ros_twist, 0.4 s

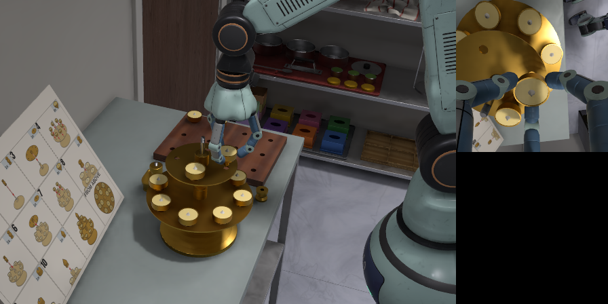R 376 -51 218, 0 0 -100, -55 83 0, 35, tips 0 -26 146, 22 12 146, -22 12 146. Base. Camera 394 942 901, -2 -82 -57, -100 -2 6

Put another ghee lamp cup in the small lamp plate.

twist: {linear: {x: -0.001, y: -0.001, z: -0.017}, angular: {x: 0.00, y: 0.00, z: 0.00}}
gripper: {position: 0.020}
thumb: {thumb_x: 0.000, thumb_y: 0.000, thumb_z: 0.000}
index: {index_x: 0.000, index_y: 0.000, index_z: 0.000}
middle: {middle_x: 0.000, middle_y: 0.000, middle_z: 0.000}
cmd_vel: {linear: {x: 0.000, y: 0.000}, angular: {z: 0.000}}
